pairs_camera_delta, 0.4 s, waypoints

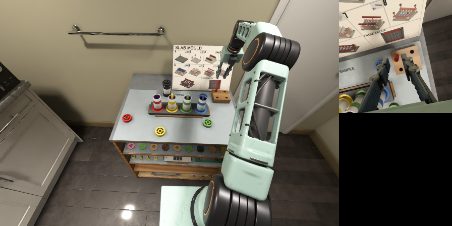R 322 -235 848, 1 46 89, 100 4 -3, 32. Base. Camera 686, 0 -64 -77

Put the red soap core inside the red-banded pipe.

position x=+0 y=+23 z=+27 rotation rx=+0.1 ry=+0.0 rz=+0.0 | base forward=+0 left=+0 turn_left=+0.0
